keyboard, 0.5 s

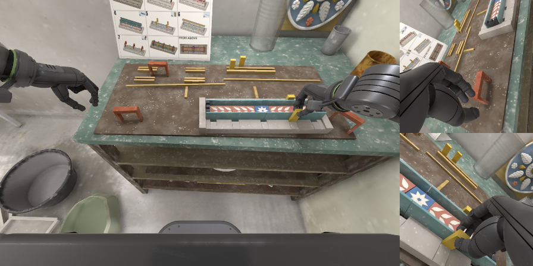R 286 359 319, 0 100 7, 3 -7 100, 7, tips 13 29 104, 20 48 106, 5 48 105, -9 36 47, -18 35 42. L -280 302 290, 0 100 0, -71 0 -70, 15, tips 12 -25 105, 20 -53 106, 5 -53 105, -9 -34 55, -18 -33 50. Base. Head 0 56. Camera 1184, 0 83 56, 100 0 0

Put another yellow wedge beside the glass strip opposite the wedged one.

R> f1 z6 thumb -2 -17 5 index 1 12 3 middle 0 9 3
